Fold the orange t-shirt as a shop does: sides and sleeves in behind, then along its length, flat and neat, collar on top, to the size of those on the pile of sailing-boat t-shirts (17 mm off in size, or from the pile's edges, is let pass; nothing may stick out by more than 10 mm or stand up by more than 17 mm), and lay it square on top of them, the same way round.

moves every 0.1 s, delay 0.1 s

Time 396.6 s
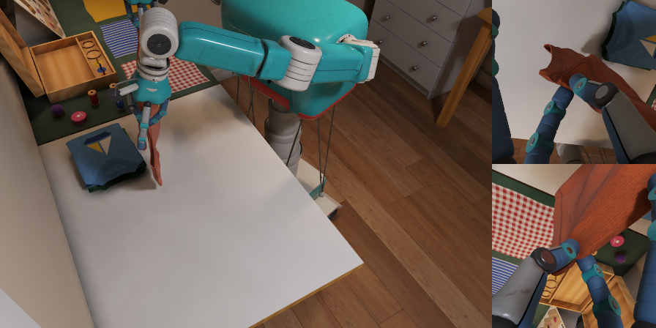C549 R435652509497600500401497486000t500497625i575500622m500511626r418500619e423614580 L448652416471596496405471494000t500504625i576500622m500490625r425500622e528629436

hold
hold
hold
hold
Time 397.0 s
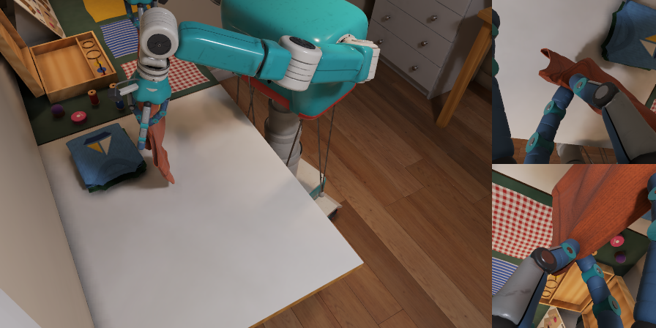C549 R435652509497600500401497486000t500497625i575500622m500511626r418500619e423614580 L448652416471596496405471494000t500504625i576500622m500490625r425500622e528629436

hold
hold
hold
hold
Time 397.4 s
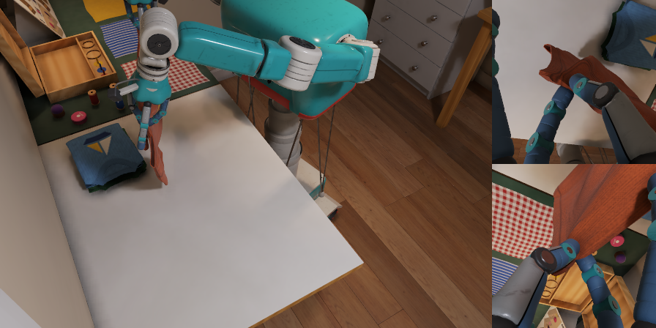C549 R435652509497600500401497486000t500497625i575500622m500511626r418500619e423614580 L448652416471596496405471494000t500504625i576500622m500490625r425500622e528629436

hold
hold
hold
hold
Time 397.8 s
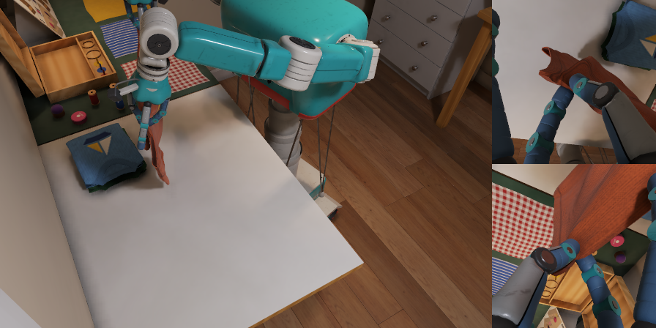C549 R435652509497600500401497486000t500497625i575500622m500511626r418500619e423614580 L448652416471596496405471494000t500504625i576500622m500490625r425500622e528629436

hold
hold
hold
hold
hold
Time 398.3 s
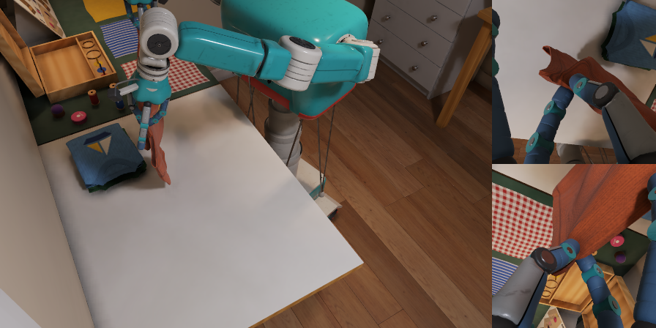C549 R435652509497600500401497486000t500497625i575500622m500511626r417500619e423614580 L448652416471596496405471494000t500504625i576500622m500490625r425500622e528629436

hold
hold
hold
hold
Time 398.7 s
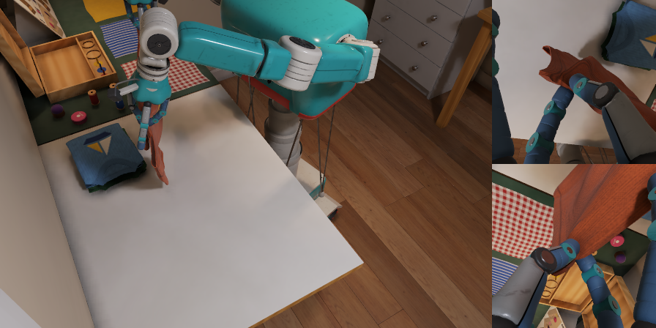C549 R435652509497600500401497486000t500497625i575500622m500511626r417500619e423614580 L448652416471596496405471494000t500504625i576500622m500490625r425500622e528629436

hold
R503510501 L505510501500500499500
R506520501 L509520502501500497500
R510518502 L514518501501499495500
R513511503500500499500 L517510503500500495500
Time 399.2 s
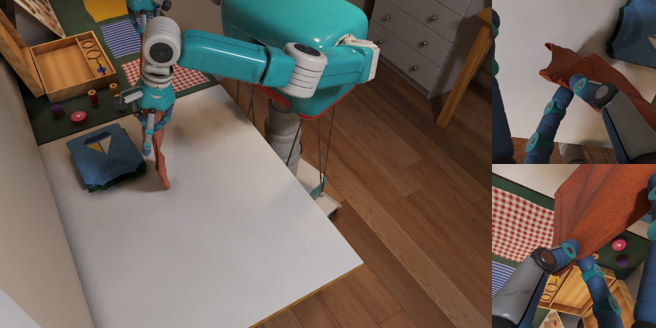C549 R436658509497600500401497486000t500497625i575500622m500511626r417500619e422615580 L451658416474597497404474494000t500504625i576500622m500490625r425500622e530631432

R514506503 L519506504500500496500
R515506503500500499500 L520507503501500496500
R517510503500500498500 L521510503501500495500
R518514503500500498500 L521513504501500494500
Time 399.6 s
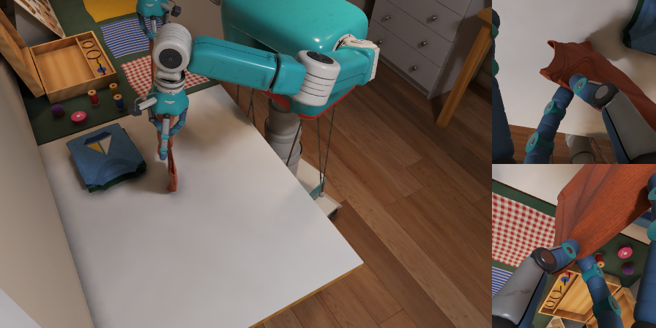C549 R442662510498600500401498486000t500497625i575500622m500511626r417500619e422616580 L459662417481598498402481494000t500504625i576500622m500490625r425500622e536632427

R519516503500500498500 L522515504501500494500
R520516503500500497500 L522516503501500494500
R521517504500500497500 L522517503501500494500
R523519504501500497500 L522518504501500494500
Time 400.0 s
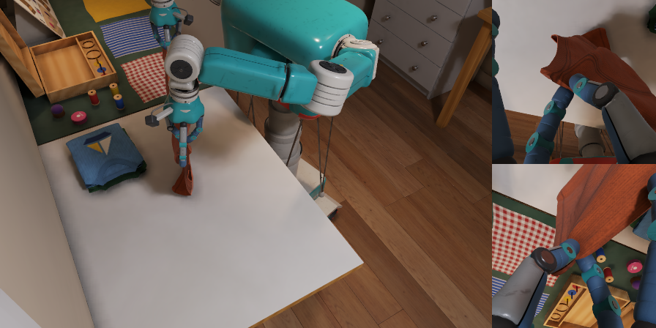C549 R451670511502600500401502486000t500497625i575500622m500511626r417500619e421617579 L468670419490599499401490493000t500504625i576500622m500490625r425500622e543634422

R524519504501500496500e500500493 L523518504501500495500
R524519504500500496500 L523518504501500495500
R522515504 L519514504500500496500
R520511504500500499500 L515511503500500497500
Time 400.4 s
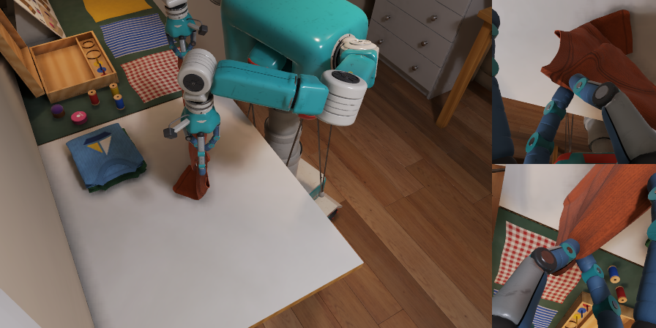C549 R459678513507600501401507486000t500497625i575500622m500511626r417500619e421618576 L477677420497600500400497493000t500504625i576500622m500490625r425500622e549637417

R519508503500500499500 L514509502501500497500
R520509503500500498500 L515510502501500497500
R523515504501500497500 L518515503500500497500
R524519504501500496500 L519519503500500496500
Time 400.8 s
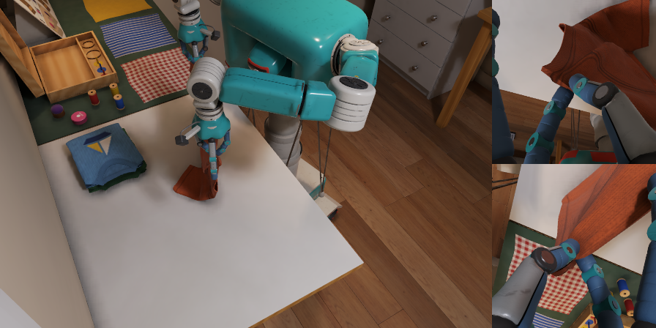C549 R469683514509600501401509486000t500497625i575500622m500511626r417500619e421617572 L484683421502600501400502493000t500504625i576500622m500490625r425500622e554639415

R516514503 L514513502
Le504497500
R501499501
hold
